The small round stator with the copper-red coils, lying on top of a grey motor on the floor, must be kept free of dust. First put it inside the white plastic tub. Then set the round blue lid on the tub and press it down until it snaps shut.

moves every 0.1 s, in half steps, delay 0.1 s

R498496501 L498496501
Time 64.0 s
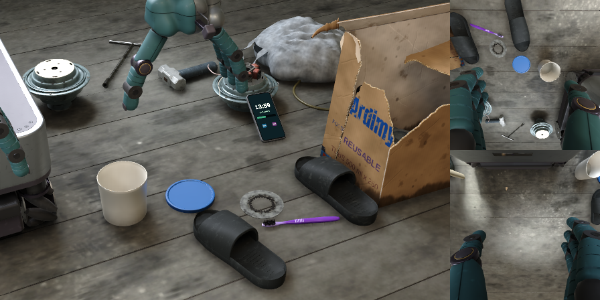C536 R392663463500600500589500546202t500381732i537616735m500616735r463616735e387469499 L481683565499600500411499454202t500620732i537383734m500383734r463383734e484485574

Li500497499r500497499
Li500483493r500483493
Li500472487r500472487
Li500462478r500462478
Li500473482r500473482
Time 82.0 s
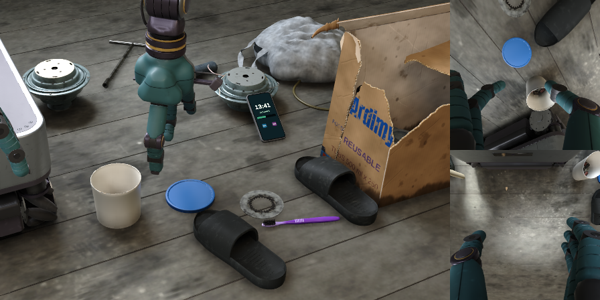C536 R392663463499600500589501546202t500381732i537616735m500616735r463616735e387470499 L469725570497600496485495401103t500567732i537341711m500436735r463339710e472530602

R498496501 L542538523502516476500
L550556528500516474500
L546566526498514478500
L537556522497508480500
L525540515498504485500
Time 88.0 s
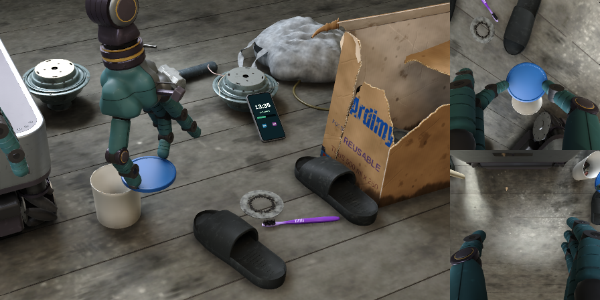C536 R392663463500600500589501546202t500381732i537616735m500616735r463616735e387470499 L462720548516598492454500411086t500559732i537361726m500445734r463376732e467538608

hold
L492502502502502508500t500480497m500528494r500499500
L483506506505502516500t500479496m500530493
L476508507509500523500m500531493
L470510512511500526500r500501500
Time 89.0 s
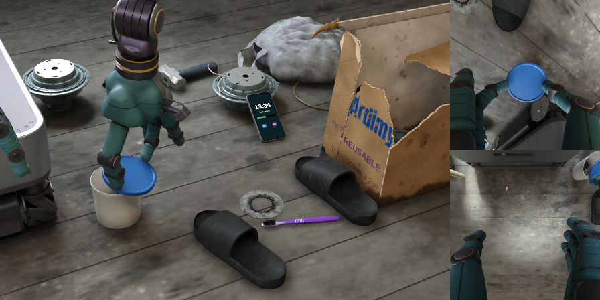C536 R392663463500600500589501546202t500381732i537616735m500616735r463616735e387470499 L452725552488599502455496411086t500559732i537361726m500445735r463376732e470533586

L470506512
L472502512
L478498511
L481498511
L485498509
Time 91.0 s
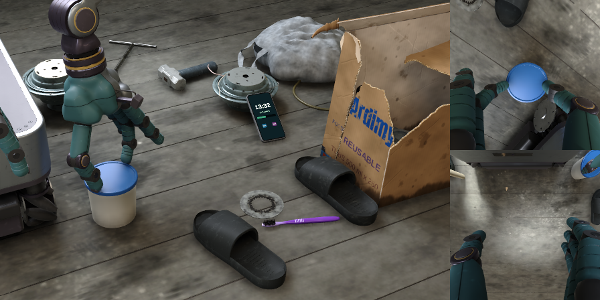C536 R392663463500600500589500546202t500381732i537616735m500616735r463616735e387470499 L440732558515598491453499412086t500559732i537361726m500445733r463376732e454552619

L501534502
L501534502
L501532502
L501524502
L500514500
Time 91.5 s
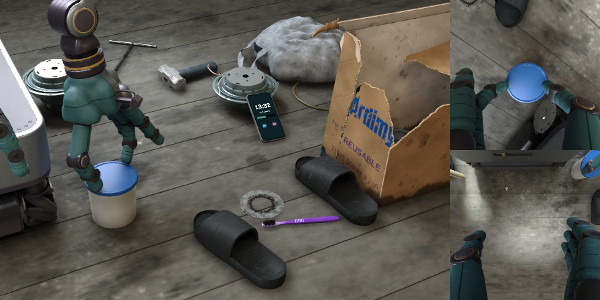C536 R392663463500600500589500546202t500381732i537616735m500616735r463616735e388470499 L440732558515598490453498412086t500559731i537361726m500445733r463376732e454552619

L500504500
L500496500
L501492502
L501488502e498496520
L500486500e500496519
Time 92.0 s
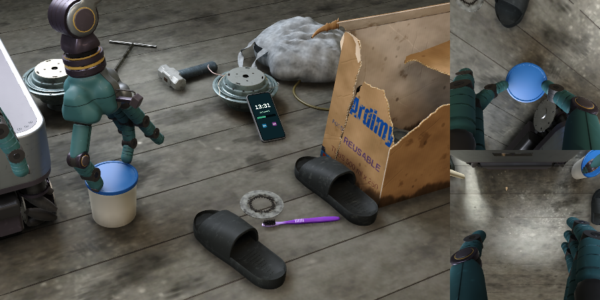C536 R392663463499600500589501546202t500381732i537616735m500616735r463616735e387470499 L440731558515598490453498412086t500558731i537361726m500444735r463376732e455551620

L500484500e501494513
Le502494503
hold
hold
hold
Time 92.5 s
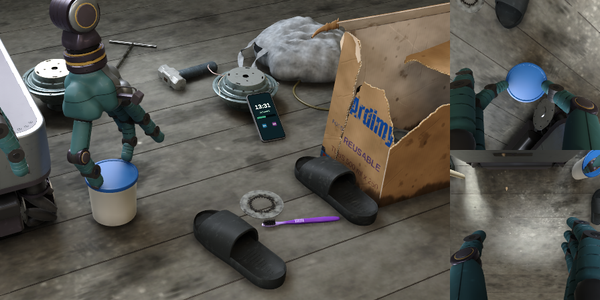C536 R392663463499600500589501546202t500381732i537616735m500616735r463616735e387470499 L440730558514598489453497412086t500558731i537361726m500444735r463376732e455550622

hold
L498498501
L500504500
L500506500
L499502498t500480497i500496497r500499500
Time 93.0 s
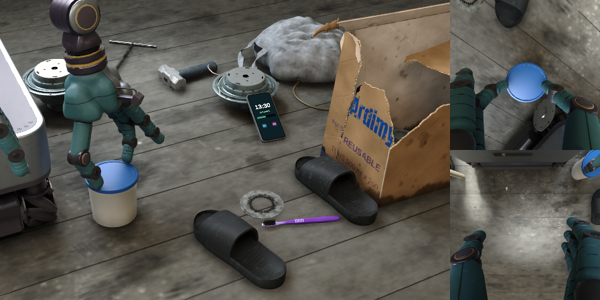C536 R392663463500600500589501546202t500381732i537616735m500616735r463616735e387470499 L441731558514598489453497412086t500558731i537361726m500444735r463376732e454551621

L498500501t500486498i500493495m500523496r500489495
Lt500498500i500487491m500507499r500478488
Lt500506500i500476482m500495500r500470482
Lt500507500m500493500
Lt500507500i500488490m500491500r500483487
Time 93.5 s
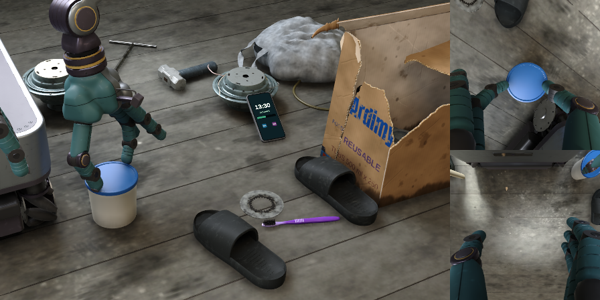C536 R392663463500600500589501546202t500381732i537616735m500616735r463616735e387470499 L440731558515598489453497412091t500562732i537343713m500443734r463347716e454552621

Lt500504500i500494494m500492500r500489491
Lt500501500i500495496m500498500r500492493
Lt500503500i500494494m500498500
L500490500t500506500m500496500
L500480500i500498498
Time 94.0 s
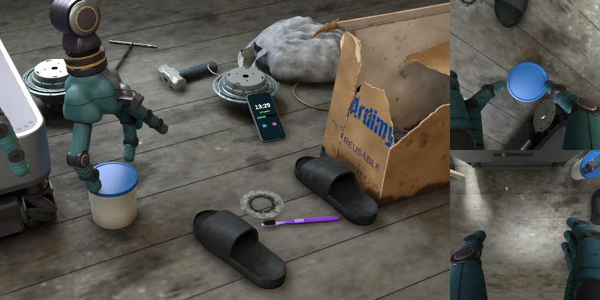C536 R392663463500600500589501546202t500381732i537616735m500616735r463616735e387470499 L440731558514598489453497412103t500567732i537337707m500436734r463336707e454551621

L500462500t500504500
L498448501
L498430501
L500418500
L500412500e533444524
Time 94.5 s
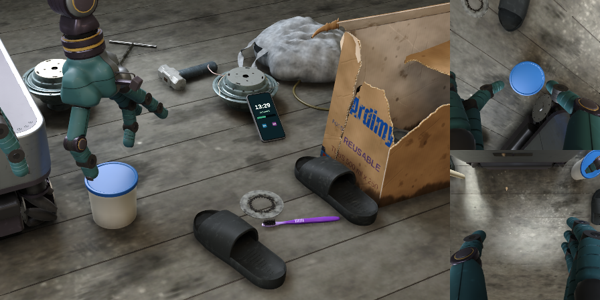C536 R392663463499600500589501546202t500381732i537616735m500616735r463616735e387470499 L440717558515598489453497412110t500570732i537336707m500433734r463336706e461542625

L500414500
L500424500
L499436498
L499456498
L499472498
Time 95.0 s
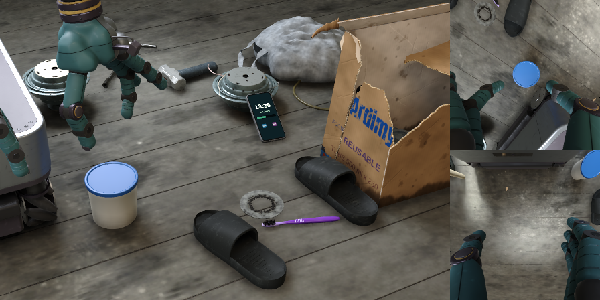C536 R392663463499600500589501546202t500381732i537616735m500616735r463616735e387470499 L441700558515598489453497412110t500570732i537336707m500433734r463336706e467530629

L499486498
hold
hold
hold
hold
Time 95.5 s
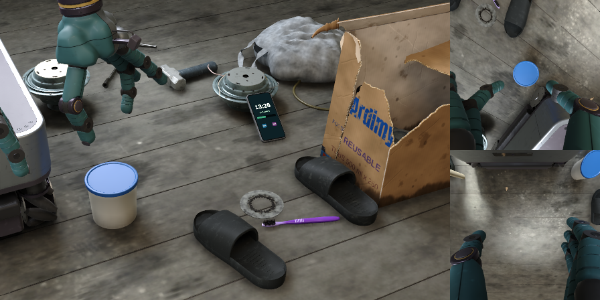C536 R392663463500600500589501546202t500381732i537616735m500616735r463616735e387470499 L441699558514598489453497412110t500570732i537336707m500433734r463336706e468529629

hold
hold
hold
hold
hold
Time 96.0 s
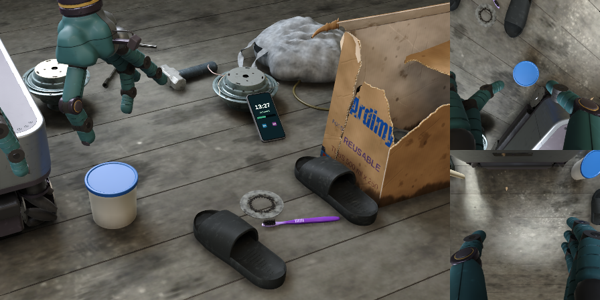C536 R392663463500600500589501546202t500381732i537616735m500616735r463616735e387470499 L441699558514598489453497412110t500570732i537336707m500433734r463336706e468529629

hold
hold
hold
hold
hold
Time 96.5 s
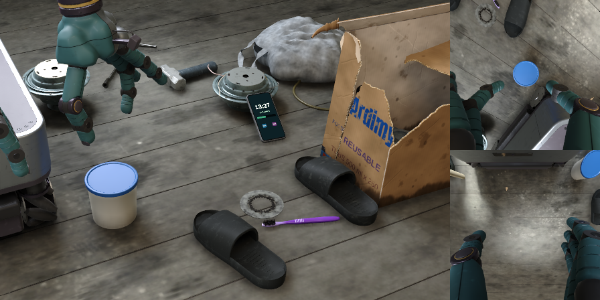C536 R392663463500600500589501546202t500381732i537616735m500616735r463616735e387470499 L440699558514598489453497412110t500570732i537336707m500433734r463336706e468529629

hold
hold
hold
hold
hold
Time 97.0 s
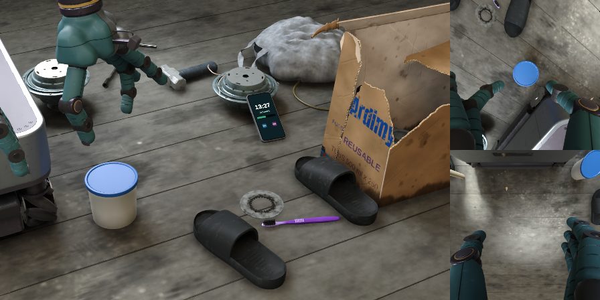C536 R392663463500600500589501546202t500381732i537616735m500616735r463616735e387470499 L440699558514598489453497412110t500570732i537336707m500433734r463336706e468529629

done
